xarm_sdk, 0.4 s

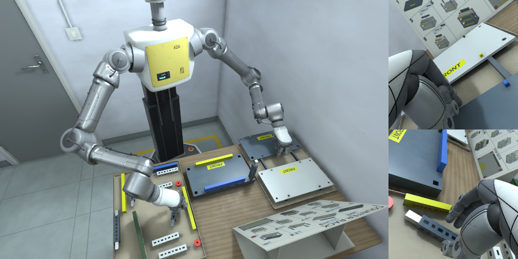R 622 -255 43, -6 5 -100, 57 82 0, 29, tips 15 28 134, 25 74 135, 7 74 135, -11 43 72. L 652 329 33, 20 -5 -98, -95 24 -21, 0, tips 22 -47 87, 19 -50 134, 7 -47 80, -11 -44 71. Base. Camera 1001 -354 871, -62 34 -71, 50 87 -2
right.set_servo_cartesian([621.8, -255.3, 43.4, 179.9, -4.5, 144.9])
right.set_gripper_position(238)
right.move_thumb(14.9, 28.2, 133.7)
right.move_index(25.2, 73.5, 135.2)
right.move_middle(6.9, 73.5, 135.0)
right.move_ring(-10.7, 43.4, 71.9)
left.set_servo_cartesian([652.2, 329.2, 32.7, -168.0, -0.1, -104.3])
left.set_gripper_position(0)
left.move_thumb(22.4, -47.3, 87.0)
left.move_index(18.8, -50.2, 134.0)
left.move_middle(6.5, -47.2, 80.2)
left.move_ring(-10.8, -43.6, 71.4)
base.move(0.0, 0.0, 0.0)

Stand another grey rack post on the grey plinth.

right.set_servo_cartesian([622.2, -253.1, 43.5, 180.0, -4.4, 144.9])
right.set_gripper_position(240)
right.move_thumb(15.2, 28.0, 133.8)
right.move_index(25.2, 73.4, 135.2)
right.move_middle(6.9, 73.7, 135.1)
right.move_ring(-10.6, 43.3, 72.0)
left.set_servo_cartesian([652.1, 329.2, 32.8, -168.0, 0.0, -104.3])
left.move_thumb(22.9, -47.5, 87.0)
left.move_index(18.2, -51.4, 134.8)
left.move_middle(6.5, -46.5, 80.9)
left.move_ring(-10.8, -43.7, 71.5)
base.move(0.1, -0.1, 0.0)
